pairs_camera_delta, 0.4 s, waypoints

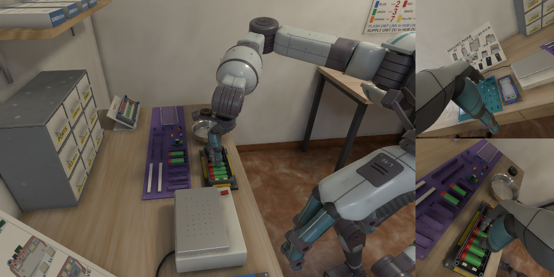R 34 79 915, 5 97 25, -13 -24 96, 17, tips 21 40 153, 34 77 155, 9 77 154. L 193 154 399, 0 83 56, 95 -18 26, 119, tips 22 14 152, 30 -130 154, 6 -130 154. Base. Camera 621, 0 -83 -56

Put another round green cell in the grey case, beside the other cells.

R: position x=+0 y=-7 z=-4 rotation rx=+0.0 ry=+0.0 rz=-0.2 grip=+4 thumb thumb_x=+0 thumb_y=-3 thumb_z=+0 index index_x=+0 index_y=+2 index_z=+0 middle middle_x=+0 middle_y=+2 middle_z=+0 | L: position x=+0 y=+0 z=+0 | base forward=+0 left=+0 turn_left=+0.0
